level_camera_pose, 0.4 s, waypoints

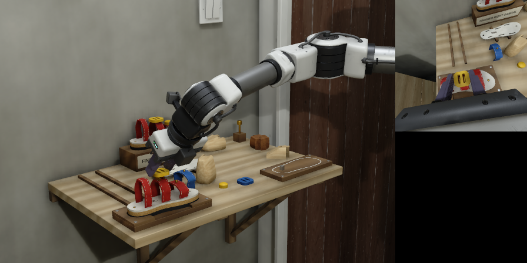R -90 384 1104, -43 73 53, 78 0 62, 35. Base. Camera 1328, -1 27 96, 100 3 0
R477596526457573553578500562035 B500500500

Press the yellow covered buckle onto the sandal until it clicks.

R477597526457573553578500562000
